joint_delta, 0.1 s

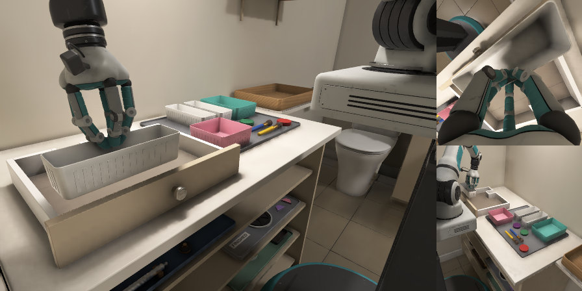R joints -52 46 78 12 65 47, 393 508 938, -24 0 -97, 97 -1 -24, 12, tips 0 -11 145, 10 -2 147, 9 13 147, -9 13 147, -10 -2 146. Torso joints 694. Base. Camera -16 703 1103, 59 -71 -38, -76 -65 4

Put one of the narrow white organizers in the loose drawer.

R500501505503488496488t500503499i497504497m498496498r502495498l502504498 B500500500
